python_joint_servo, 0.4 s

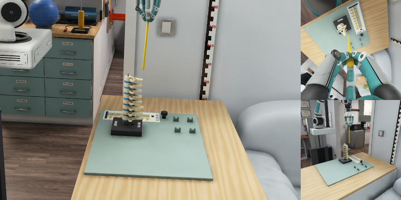R joints -23 15 97 2 64 9, 554 214 499, 5 5 -100, 97 22 6, 4, tips 0 -13 146, 9 -5 147, 5 7 146, -6 6 149, -11 -4 146. Torso joints 891. Base. Camera 529 -1547 802, 3 94 -35, 100 -1 6
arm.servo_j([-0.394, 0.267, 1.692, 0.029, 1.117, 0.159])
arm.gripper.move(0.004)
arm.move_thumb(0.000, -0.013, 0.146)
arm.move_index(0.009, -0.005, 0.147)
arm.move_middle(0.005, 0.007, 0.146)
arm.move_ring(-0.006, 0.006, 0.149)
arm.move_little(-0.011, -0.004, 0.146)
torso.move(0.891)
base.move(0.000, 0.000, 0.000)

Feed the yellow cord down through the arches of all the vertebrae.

arm.servo_j([-0.388, 0.150, 1.827, 0.012, 1.133, -0.215])
arm.gripper.move(0.000)
arm.move_thumb(0.000, -0.007, 0.143)
arm.move_index(-0.001, 0.000, 0.141)
arm.move_middle(-0.001, -0.001, 0.140)
arm.move_ring(0.003, -0.004, 0.142)
arm.move_little(-0.004, -0.001, 0.141)
